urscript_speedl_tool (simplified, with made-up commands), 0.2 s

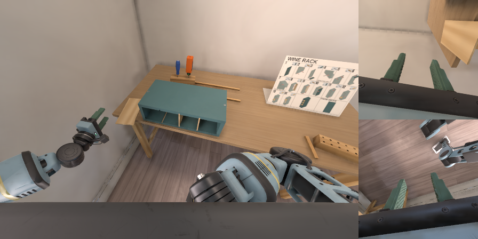R 62 468 28, -1 100 -1, -43 -1 -90, 50. L -359 421 381, 11 7 99, -16 99 -5, 50. Base. Head 0 50. Camera 573, 0 77 64, 100 0 0

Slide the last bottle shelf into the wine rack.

right: speedl(in_tool([0.000, 0.000, 0.000, 0.00, 0.00, 0.00]), a=5)
right: rq_move(140)
left: speedl(in_tool([0.041, -0.031, 0.027, 0.18, -0.10, -0.41]), a=5)
left: rq_move(138)
set_base([0.000, 0.000, 0.00])
set_head([0.00, 0.00])
